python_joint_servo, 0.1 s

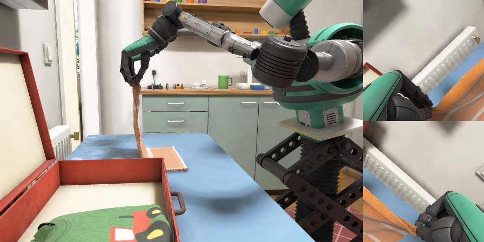R joints -38 141 57 92 87 -52 51, 655 -157 276, 9 1 -100, 99 9 9, 0, tips 16 45 123, 22 56 127, 5 40 121, -13 47 121, -28 49 109. L joints 97 33 -62 89 56 -81 39, 656 92 280, 10 -2 -99, -98 20 -10, 0, tips 14 -39 125, 22 -53 127, 5 -51 127, -13 -47 122, -28 -49 109. Torso joints 159. Base. Camera 630 948 304, -13 -98 -17, -99 13 1
right.servo_j([-0.661, 2.458, 0.991, 1.613, 1.520, -0.905, 0.885])
right.gripper.move(0.000)
right.move_thumb(0.016, 0.045, 0.123)
right.move_index(0.022, 0.056, 0.127)
right.move_middle(0.005, 0.040, 0.121)
right.move_ring(-0.013, 0.047, 0.121)
right.move_little(-0.028, 0.049, 0.109)
left.servo_j([1.697, 0.571, -1.085, 1.560, 0.980, -1.414, 0.677])
left.gripper.move(0.000)
left.move_thumb(0.014, -0.039, 0.125)
left.move_index(0.022, -0.053, 0.127)
left.move_middle(0.005, -0.051, 0.127)
left.move_ring(-0.013, -0.047, 0.122)
left.move_little(-0.028, -0.049, 0.109)
torso.move(0.159)
base.move(0.000, 0.000, 0.000)

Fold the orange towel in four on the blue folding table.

right.servo_j([-0.753, 2.478, 1.042, 1.538, 1.484, -0.897, 0.860])
right.move_thumb(0.021, 0.081, 0.101)
right.move_index(0.018, 0.029, 0.114)
right.move_middle(0.005, 0.036, 0.119)
left.servo_j([1.682, 0.542, -1.100, 1.484, 0.961, -1.362, 0.647])
left.move_thumb(0.021, -0.080, 0.101)
left.move_index(0.018, -0.025, 0.113)
left.move_middle(0.005, -0.038, 0.119)
left.move_ring(-0.013, -0.048, 0.121)
